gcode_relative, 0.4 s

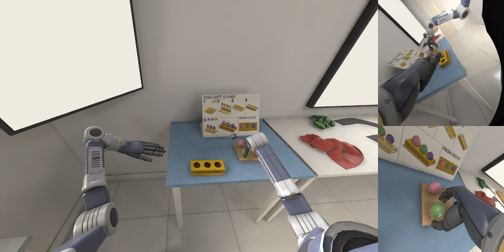R 573 -426 874, 8 -6 -99, 79 -60 10, 60, tips 15 9 124, 23 84 125, 6 85 125, -10 40 66, -22 39 60. L 534 137 936, -1 -30 -95, 4 95 -30, 30, tips 56 -104 75, 27 -144 97, 4 -153 102, -17 -144 98, -40 -121 88. Camera 121 -14 1437, 79 -12 -59, -15 -99 0

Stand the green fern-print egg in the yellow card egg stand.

T1 G91 G1 X0.1 Y-0.4 Z-0.7 A0.0 B0.0 C0.0 S49.8
T1 M100 (thumb) 0.0 5.1 0.0
T1 M100 (index) -0.1 -6.3 0.1
T1 M100 (middle) 0.0 -5.8 0.1
T2 G91 G1 X0.0 Y0.0 Z0.0 A0.0 B0.0 C0.0 S30.1
